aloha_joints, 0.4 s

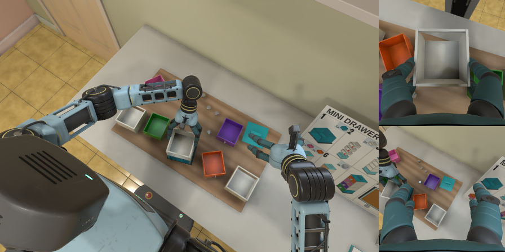R joints 3 64 19 132 79 -83 95, 451 -288 1190, 56 32 -77, 50 -86 0, 112, tips 19 -66 131, 19 66 131, -19 66 131, -19 -66 131. L joints 55 8 -66 67 81 -103 -20, 397 -7 956, -51 -13 -85, -26 97 0, 89, tips 19 52 131, 19 -53 132, -19 -53 132, -19 53 132. Torso joints 818. Base. Camera 149 -185 1855, 31 19 -93, 51 -86 0
[0.956, 0.139, -1.157, 1.177, 1.411, -1.798, -0.345, 0.80, 0.019, 0.052, 0.131, 0.019, -0.053, 0.132, -0.019, -0.053, 0.132, -0.019, 0.053, 0.132, 0.052, 1.113, 0.335, 2.306, 1.383, -1.457, 1.659, 1.00, 0.019, -0.066, 0.131, 0.019, 0.066, 0.131, -0.019, 0.066, 0.131, -0.019, -0.066, 0.131, 0.818, 0.000, 0.000, 0.000]

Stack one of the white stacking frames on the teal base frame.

[0.935, 0.140, -1.177, 1.173, 1.375, -1.758, -0.359, 0.66, 0.019, 0.027, 0.131, 0.019, -0.012, 0.129, -0.019, -0.012, 0.129, -0.019, 0.013, 0.130, 0.055, 1.115, 0.331, 2.302, 1.384, -1.455, 1.658, 1.00, 0.019, -0.066, 0.131, 0.019, 0.066, 0.131, -0.019, 0.066, 0.131, -0.019, -0.066, 0.131, 0.818, 0.000, 0.000, 0.000]
